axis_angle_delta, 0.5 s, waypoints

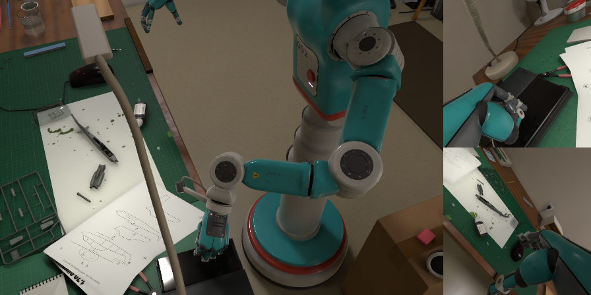R 359 -198 952, 0 0 -100, 100 0 0, 63, tips 10 -8 81, 14 69 82, 3 70 83, -8 70 80, -19 69 68. L 452 283 791, 37 -6 -93, -30 -95 -5, 0, tips 14 -29 53, 11 -32 82, 4 -29 49, -7 -26 44, -15 -26 39. Camera 521 600 1440, -23 -62 -75, -93 36 -1

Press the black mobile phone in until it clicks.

right position: 0.0 0.0 0.0
left position: -0.3 0.8 -0.5; rotation: 0.43 0.90 0.08 0.1; thumb: 0.1 -0.1 0.1; index: -0.1 0.0 0.0; middle: 0.0 0.0 0.0; ring: 0.0 0.0 0.0
